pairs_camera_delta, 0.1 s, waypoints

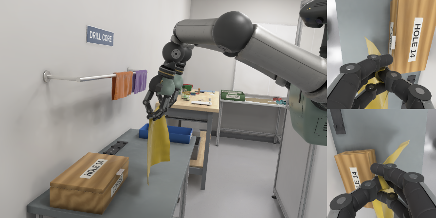R 2 -18 1237, -33 92 22, 92 37 -13, 0, tips 0 -5 144, 23 -6 143, 0 10 150, -23 -4 143. L -40 22 1036, -32 92 22, -93 -35 14, 0, tips 0 4 145, 23 6 143, 0 -11 149, -23 5 144. Base. Camera 534, 7 -98 -17

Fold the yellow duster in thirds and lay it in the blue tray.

R: position x=+0 y=+0 z=+0 thumb thumb_x=+0 thumb_y=+10 thumb_z=-5 index index_x=+0 index_y=+0 index_z=+0 middle middle_x=+0 middle_y=-17 middle_z=-7 ring ring_x=+0 ring_y=+0 ring_z=+0 | L: position x=+0 y=+0 z=+0 grip=+1 thumb thumb_x=+0 thumb_y=-12 thumb_z=-6 index index_x=+0 index_y=+0 index_z=+0 middle middle_x=+0 middle_y=+14 middle_z=-5 ring ring_x=+0 ring_y=+0 ring_z=+0 | base forward=+0 left=+0 turn_left=+0.0
